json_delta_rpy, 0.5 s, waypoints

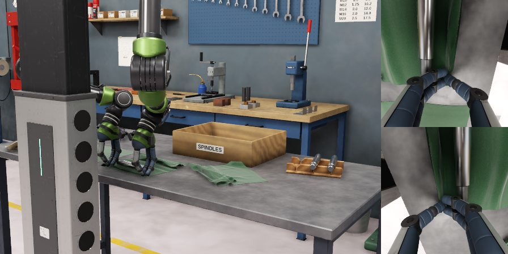R 172 -98 17, 3 0 -100, 99 -10 3, 0, tips 0 -7 145, 12 3 147, -12 4 146. L 191 97 17, 3 0 -100, -99 10 -3, 0, tips 0 8 145, 12 -4 147, -12 -3 147. Base. Camera -1028 -1197 458, 79 59 -17, 60 -80 0

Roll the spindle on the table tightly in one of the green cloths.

{"right": {"position": {"x": 5.8, "y": -1.3, "z": 15.6}, "rotation": {"roll": -0.1, "pitch": 0.0, "yaw": 0.0}, "thumb": {"thumb_x": 0.0, "thumb_y": 18.6, "thumb_z": -10.3}, "index": {"index_x": 0.0, "index_y": -16.6, "index_z": -8.6}, "middle": {"middle_x": 0.0, "middle_y": -14.6, "middle_z": -7.4}}, "left": {"position": {"x": 8.6, "y": -0.1, "z": 14.4}, "rotation": {"roll": 0.0, "pitch": -0.1, "yaw": 0.0}, "thumb": {"thumb_x": 0.0, "thumb_y": -21.6, "thumb_z": -11.4}, "index": {"index_x": 0.0, "index_y": 15.7, "index_z": -8.2}, "middle": {"middle_x": 0.0, "middle_y": 16.1, "middle_z": -8.4}}}
